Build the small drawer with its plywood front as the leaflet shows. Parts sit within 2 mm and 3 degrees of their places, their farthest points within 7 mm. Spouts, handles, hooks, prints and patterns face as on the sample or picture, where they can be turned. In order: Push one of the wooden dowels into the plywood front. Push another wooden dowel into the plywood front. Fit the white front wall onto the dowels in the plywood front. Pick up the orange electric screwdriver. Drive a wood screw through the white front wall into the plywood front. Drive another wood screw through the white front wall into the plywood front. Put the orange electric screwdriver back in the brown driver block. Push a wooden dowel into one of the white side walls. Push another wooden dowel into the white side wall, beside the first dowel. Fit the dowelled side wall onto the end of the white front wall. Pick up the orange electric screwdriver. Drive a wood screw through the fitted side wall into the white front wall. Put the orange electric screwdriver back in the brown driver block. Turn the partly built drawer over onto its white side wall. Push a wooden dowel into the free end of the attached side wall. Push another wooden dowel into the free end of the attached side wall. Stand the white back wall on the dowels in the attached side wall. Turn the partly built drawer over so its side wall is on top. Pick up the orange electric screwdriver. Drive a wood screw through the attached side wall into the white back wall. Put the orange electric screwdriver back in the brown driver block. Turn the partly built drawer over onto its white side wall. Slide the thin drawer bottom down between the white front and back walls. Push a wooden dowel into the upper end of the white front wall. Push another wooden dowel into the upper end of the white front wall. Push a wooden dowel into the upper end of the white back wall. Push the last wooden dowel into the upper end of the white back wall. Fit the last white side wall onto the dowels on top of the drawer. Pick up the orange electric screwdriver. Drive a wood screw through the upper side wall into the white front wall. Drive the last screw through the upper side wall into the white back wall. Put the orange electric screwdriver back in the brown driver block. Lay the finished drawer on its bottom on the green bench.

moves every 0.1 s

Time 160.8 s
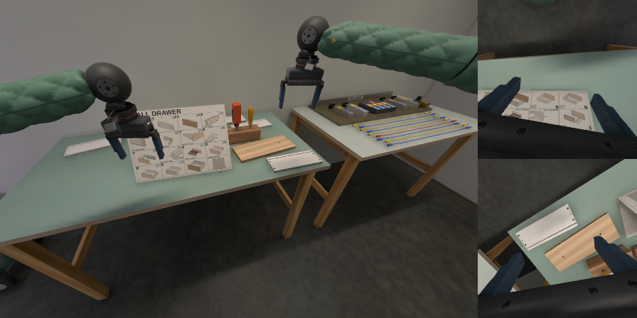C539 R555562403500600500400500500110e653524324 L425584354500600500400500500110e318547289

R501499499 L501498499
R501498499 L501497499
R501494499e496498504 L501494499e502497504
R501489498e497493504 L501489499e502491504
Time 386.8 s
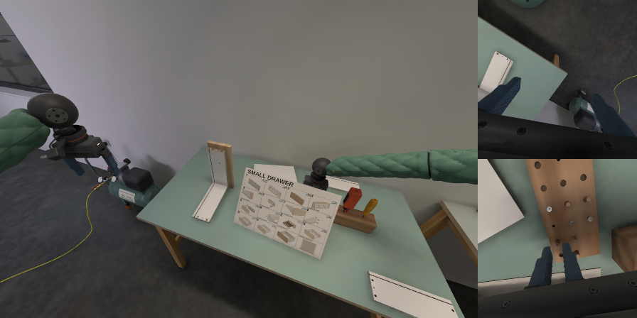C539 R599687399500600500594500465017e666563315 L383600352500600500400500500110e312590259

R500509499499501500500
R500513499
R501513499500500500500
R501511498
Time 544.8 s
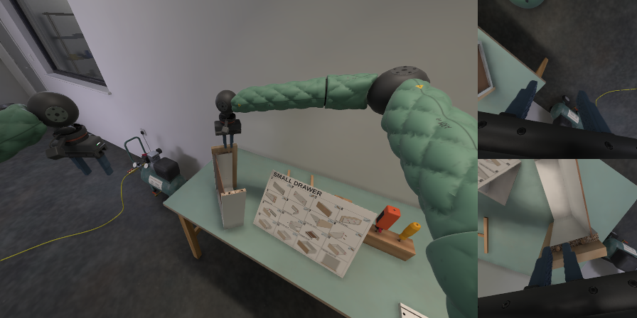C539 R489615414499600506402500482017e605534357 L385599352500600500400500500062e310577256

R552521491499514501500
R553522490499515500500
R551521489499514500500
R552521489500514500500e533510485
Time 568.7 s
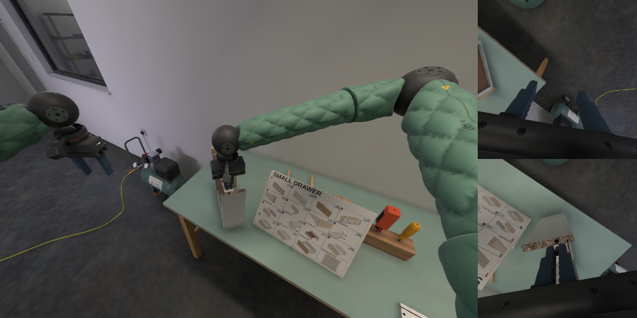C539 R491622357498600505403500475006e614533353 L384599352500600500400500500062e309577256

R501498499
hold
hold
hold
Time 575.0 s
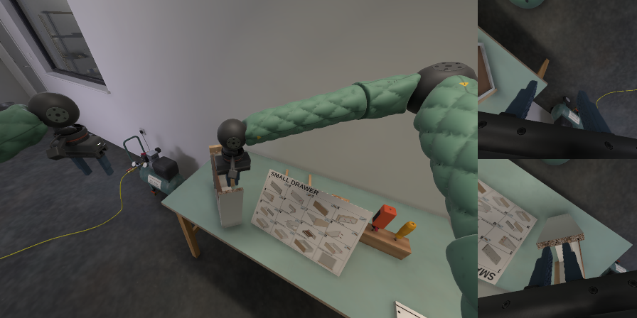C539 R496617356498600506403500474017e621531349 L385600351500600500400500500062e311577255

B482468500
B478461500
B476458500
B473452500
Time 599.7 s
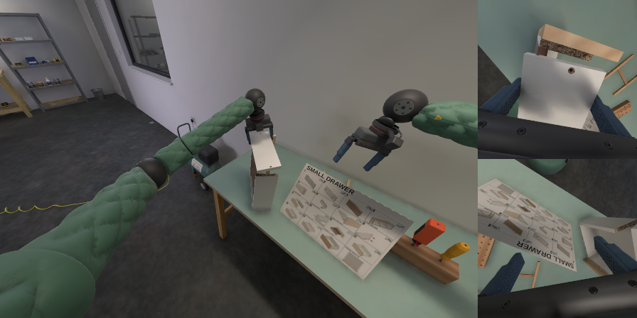C539 R600598360476597500403476507110e691554260 L528617429516598507599484505100e421603355

R536501481501495484500 L507503500500504514500
R533501483500495485500 L505505500500503510500e521479509
R524500487500496488500 L502509499500501506500e511481507
R514499491500498493500 L499512500e507492503
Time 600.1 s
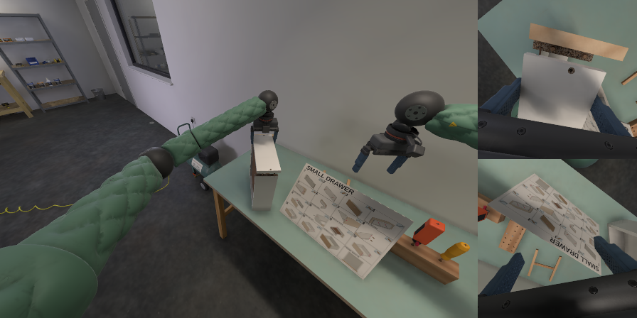C539 R613599354495600500400495501110e692554253 L531620430500600507600500500100e426594359

R506498495500499496500 L498509499e508500501
hold
hold
R499499498
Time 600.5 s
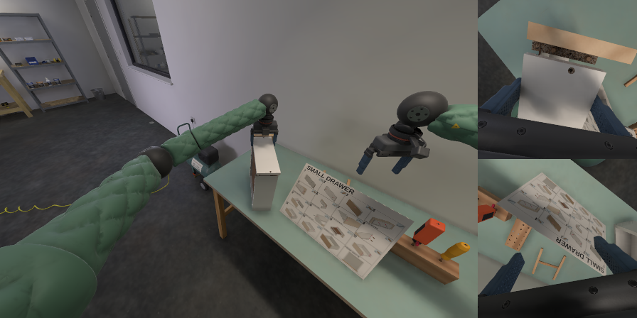C539 R616599352500600500400500499110e693554252 L531623430500600507600500501100e426594359

hold
hold
hold
hold
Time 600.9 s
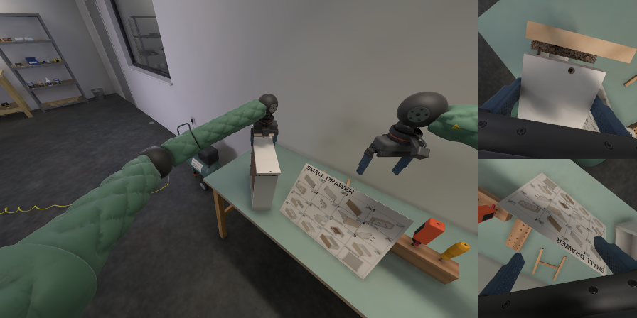C539 R616599352500600500400500500110e693554252 L531623430500600507600500500100e426594359

R498498500 L498497499
R498498500 L497497499
R498498499
hold
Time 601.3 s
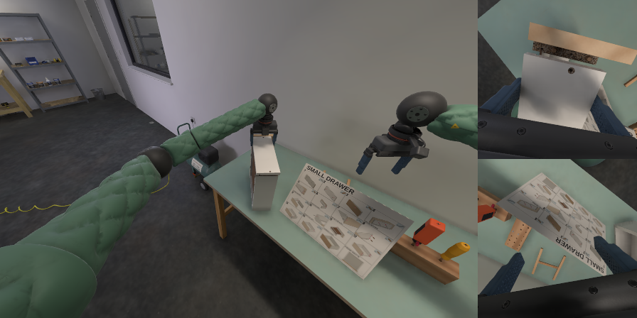C539 R616599353500600500400500500110e693554252 L530623430500600507600500501100e425594359

hold
hold
L499501505
L499505510499501500500
L499506509
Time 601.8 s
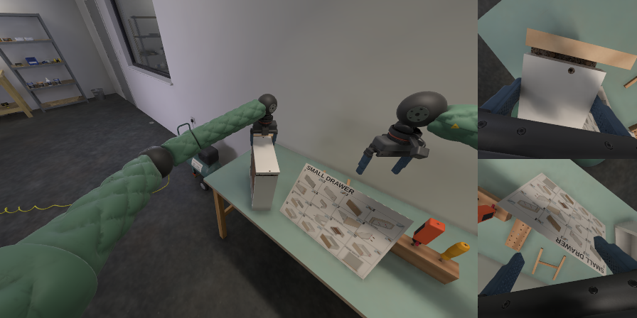C539 R616599353500600500400500500110e693554253 L530625432500600507600500500100e427594359

L499504504499500500500
L499503501
L499502499
hold
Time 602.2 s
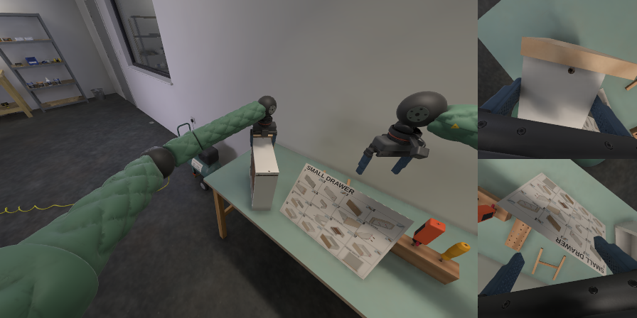C539 R616599352500600500400500500110e693554252 L530627434500600506600500500100e427595359

L499499498
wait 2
L499501499
L499502499
L499504499
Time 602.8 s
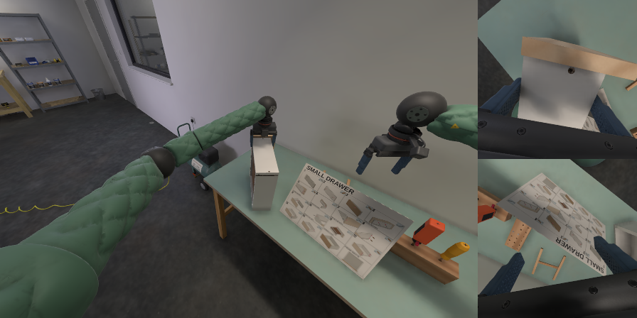C539 R616599353500600500400500500110e693554253 L530627434499600506600501500100e428595359

L499505499
L499505499
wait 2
L499501499
L499498498
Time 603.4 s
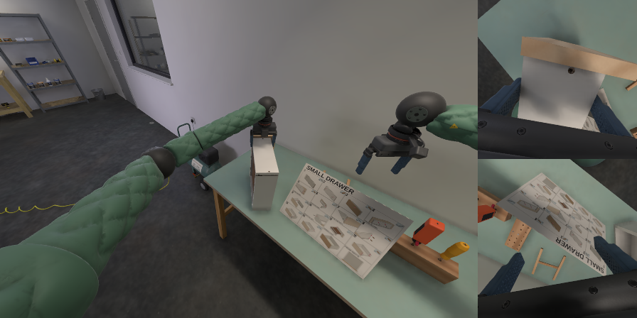C539 R616599353500600500400500500110e693554253 L530627434499600506600501500100e428595359

hold
L499497498500500499510
hold
hold
hold
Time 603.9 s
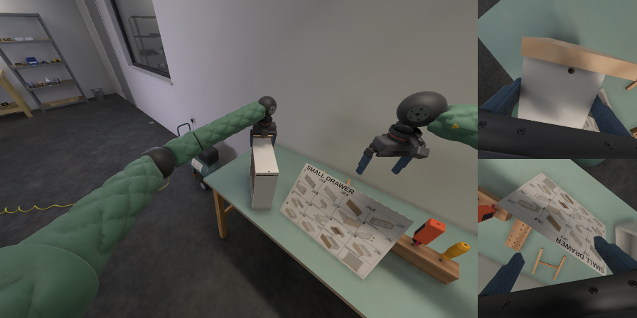C539 R616599352500600500400500500110e693554252 L530627434499600506600501500100e428595359

hold
hold
L499497499
L499491499
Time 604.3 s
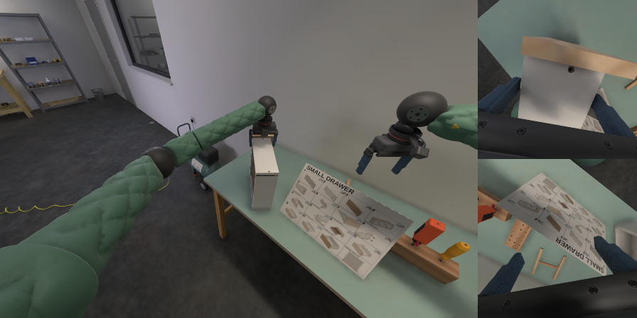C539 R616599353500600500400500500110e693554252 L530627434500600506600500500110e427595359

L499483498
L499481497
L498485497
L498490498
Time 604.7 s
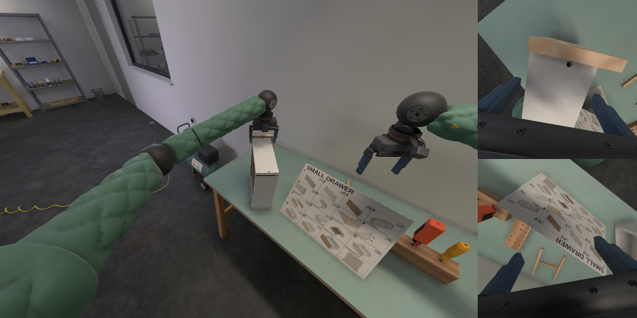C539 R616599353500600500400500500110e693554252 L530620433500600506600500500110e427592360

hold
hold
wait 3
L500499499
hold
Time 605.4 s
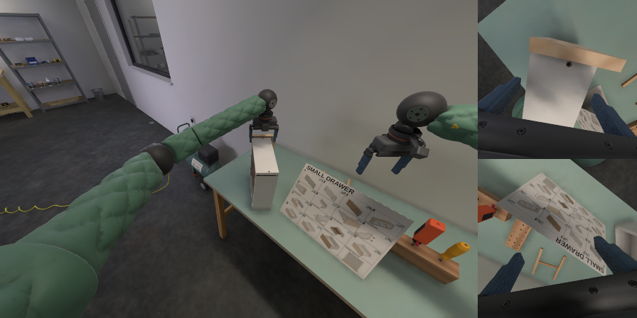C539 R616599353500600500400500500110e693554252 L530620433500600506600500500110e428592360

hold
L499498498
hold
L499498498500500500460
L499498499500500500460
L499498499500500500460
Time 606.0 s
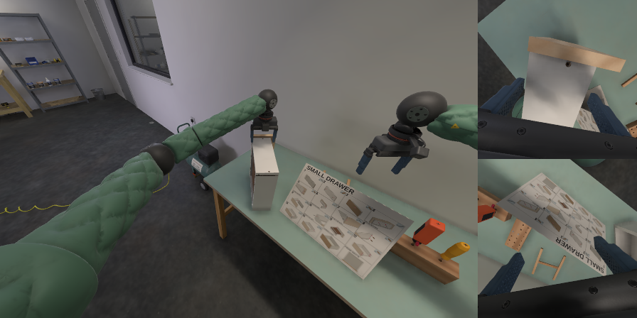C539 R616599353500600500400500500110e693554252 L531620433500600506600500500089e428592360

L499499499500500500460
L499499498500500500466
hold
hold
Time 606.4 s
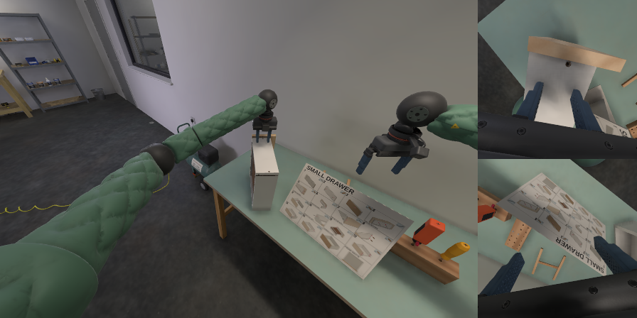C539 R616599353500600500400500500110e693554252 L531620433500600506600500500044e428592360

hold
L499498500
L500497506
L502497513
L504498518
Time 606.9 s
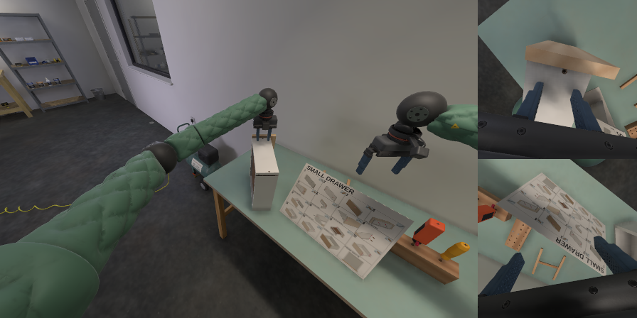C539 R616599353500600500400500500110e693554253 L532620437500600505600500500044e430590360

L504500518
L501503512501500500500
L499506504
L498507500
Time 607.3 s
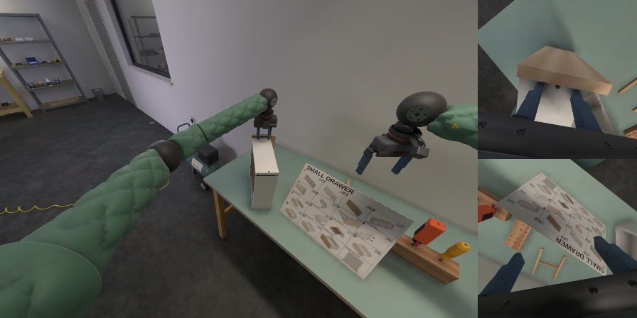C539 R615599352500600500400500500110e692554252 L532622442500600506600500500044e434589361

L499507499
L499509499
L499513499
L499516499
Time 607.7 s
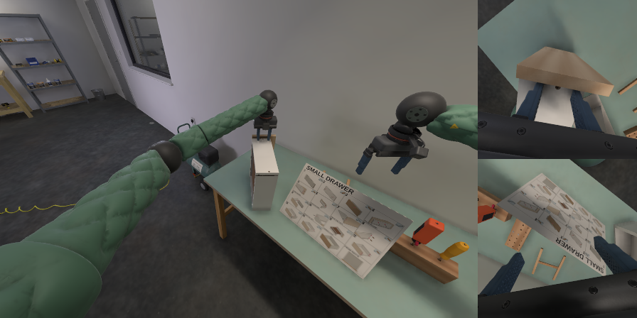C539 R616599353500600500400500500110e693554254 L533623443500600507600500500044e435590361

L499517499
L499517499
hold
hold
L499519499
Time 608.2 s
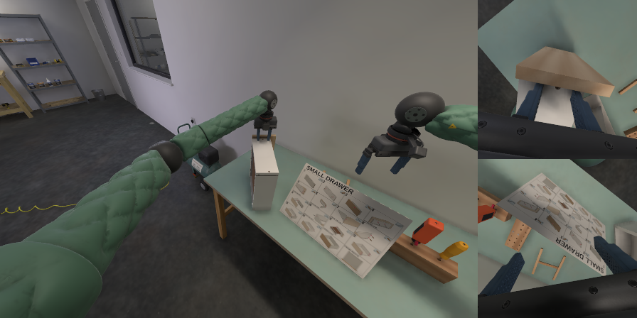C539 R616600354500600500400500500110e693554255 L533623444500600506600500500044e436590362

L499522500
hold
hold
L499521499
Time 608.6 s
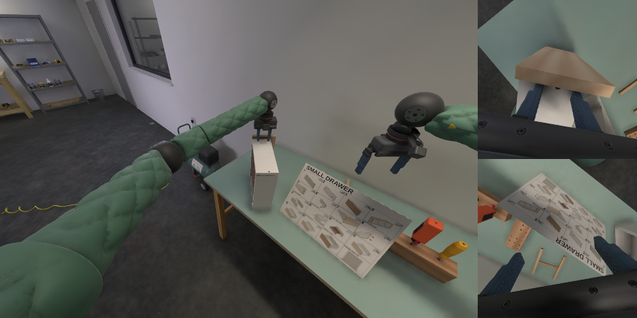C539 R616600354500600500400500500110e693555256 L533624445500600506600500500044e436590363

hold
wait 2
L499513499
L499505498
L499495497
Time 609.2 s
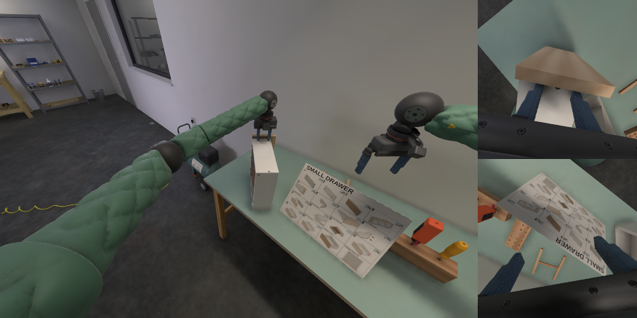C539 R616600354500600500400500500110e693554255 L533623444500600506600500500044e436590362

L499486493
L499485482
L498490469
L498497457
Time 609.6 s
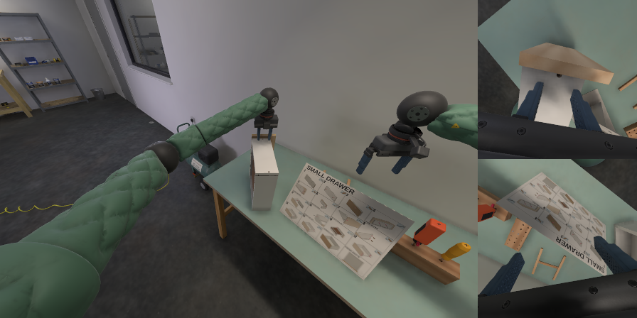C539 R615599352500600500400500500110e692554252 L532620436500600506600500500044e430591359

L498500451e486511496
L499502449e481500498
L499503449e478489500
L500503447e481489500
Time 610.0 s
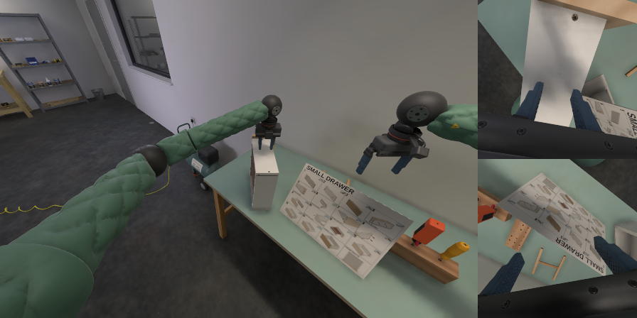C539 R616599353500600500400500500110e693554253 L532621416500600507600500500044e420592359

L500503445e486498498
L500503446e489496499
L500502447e491490501
L499501456e494495500
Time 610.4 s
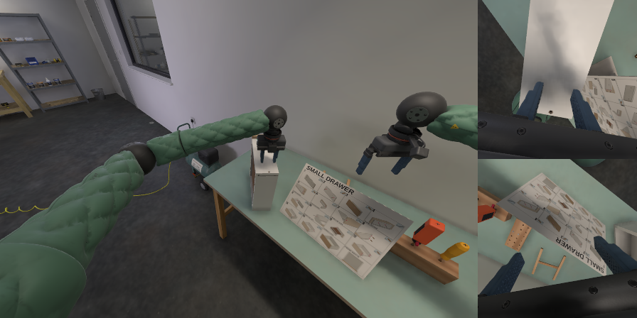C539 R616600353500600500400500500110e693554253 L533623393500600507600500500044e411589358

L499502465
L499505479
L499508490
L499508497
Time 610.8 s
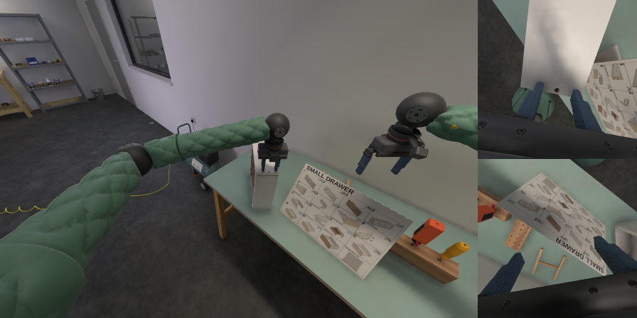C539 R616600353500600500400500500110e693554253 L533625384500600507600500500044e410591358

L499509499
L499509499
L499509499
L499512500
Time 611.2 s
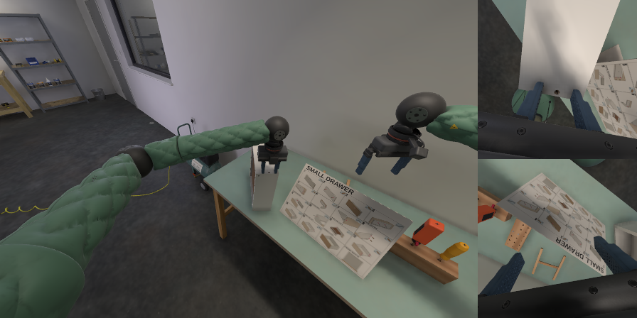C539 R616600353500600500400500500110e693554253 L533628384500600507600500500044e410592358

L499514500
L499514500
hold
hold
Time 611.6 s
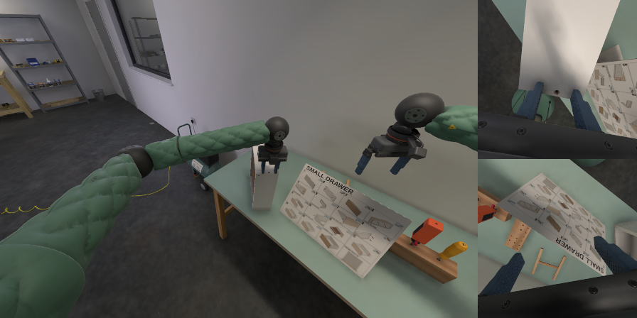C539 R616600354500600500400500500110e693555255 L533628385500600507600500500044e411592359

L499516500
L499517500
L499519500
L499520500
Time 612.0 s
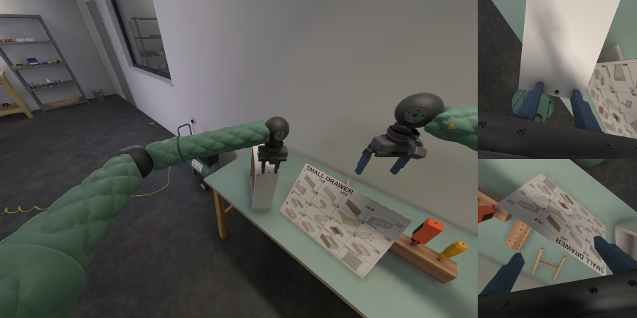C539 R616600354500600500400500500110e693555255 L533628385500600507600500500044e411592359

hold
L499521500
hold
hold
R505502498500502500460 L499512500
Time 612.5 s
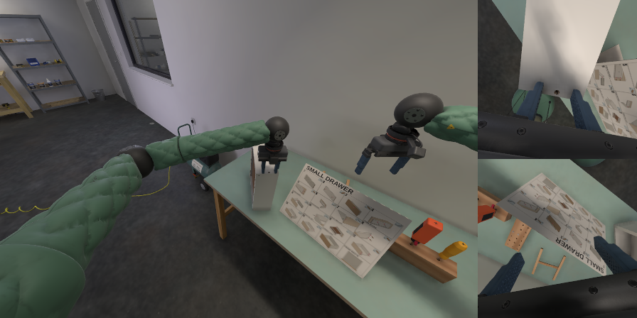C539 R616600355500600500400500500110e693555256 L533628386500600507600500500044e411592359

R513507495500505500460 L499504499
R524512491500508500460 L499493497
R532516488500511500500 L499483494
R538519484501513500500 L498480491506500499500
